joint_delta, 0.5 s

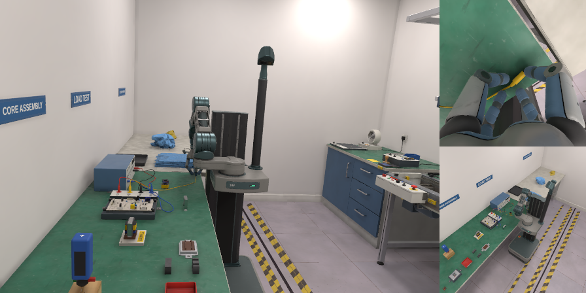R joints 88 85 35 106 5 44 91, -296 -182 26, 9 8 -99, -4 100 7, 25, tips 0 -22 158, 43 0 157, 0 22 157, -32 0 158. Torso joints 582. Base. Camera 1808 -324 607, -97 14 -18, 13 99 6

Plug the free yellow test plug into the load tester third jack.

R499501508501499490501501t500500500i500500501m500500500r499500500 B500500500
